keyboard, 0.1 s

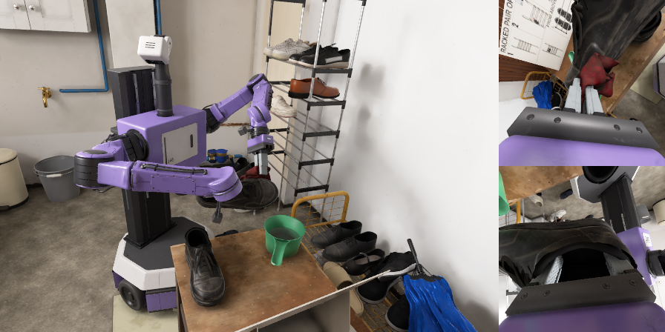R -74 505 849, -16 59 79, -98 1 -20, 77. L 72 469 938, 9 80 -59, -55 53 64, 10. Base. Camera 1277, 3 43 90, 100 -6 0

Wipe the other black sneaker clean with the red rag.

R> z17 L> a15 r6 s3 x4
